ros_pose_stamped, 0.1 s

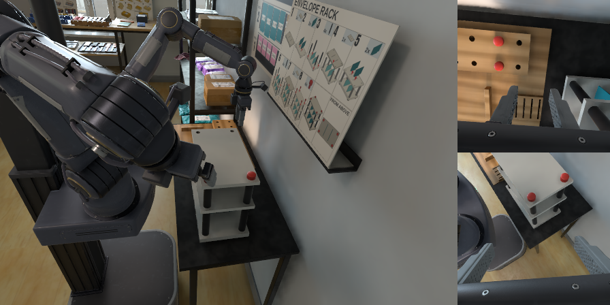R 263 -373 445, 27 52 -81, 89 -46 0, 110. L 526 179 240, -1 0 -100, 1 -100 0, 42. Base. Camera 250 -751 772, 21 78 -59, 98 -19 9
right_pose: {position: {x: 0.2628, y: -0.3728, z: 0.4454}, orientation: {x: -0.813, y: -0.495, z: -0.261, w: 0.160}}
right_gripper: {position: 0.1100}
left_pose: {position: {x: 0.5255, y: 0.1788, z: 0.2403}, orientation: {x: -1.000, y: -0.007, z: 0.003, w: 0.000}}
left_gripper: {position: 0.0424}
base: {forward: 0.0000, left: 0.0000, turn_left: 0.000}

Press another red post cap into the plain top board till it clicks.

right_pose: {position: {x: 0.2626, y: -0.3728, z: 0.4454}, orientation: {x: -0.813, y: -0.495, z: -0.261, w: 0.160}}
left_pose: {position: {x: 0.5406, y: 0.2111, z: 0.1977}, orientation: {x: -1.000, y: -0.007, z: 0.001, w: 0.001}}
base: {forward: -0.0001, left: 0.0001, turn_left: 0.000}
